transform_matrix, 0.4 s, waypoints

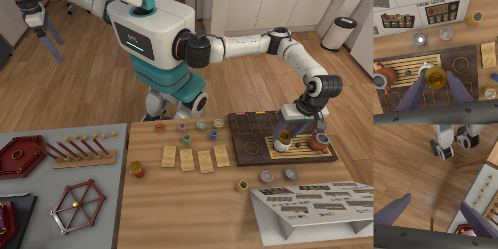R 325 -326 301, 0 0 -100, 51 86 0, 128. L 22 643 158, 0 -1 -100, 66 -75 1, 57. Base. Camera 525 590 783, -41 -37 -83, -63 78 -3
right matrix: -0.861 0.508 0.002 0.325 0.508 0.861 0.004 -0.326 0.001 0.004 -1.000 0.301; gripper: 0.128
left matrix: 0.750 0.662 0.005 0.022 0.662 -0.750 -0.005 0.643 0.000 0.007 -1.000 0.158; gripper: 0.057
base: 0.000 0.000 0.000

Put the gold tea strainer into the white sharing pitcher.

right matrix: -0.861 0.508 0.001 0.325 0.508 0.861 0.003 -0.326 0.000 0.004 -1.000 0.300
left matrix: 0.751 0.660 0.000 -0.001 0.660 -0.751 0.001 0.661 0.001 -0.001 -1.000 0.134; gripper: 0.047
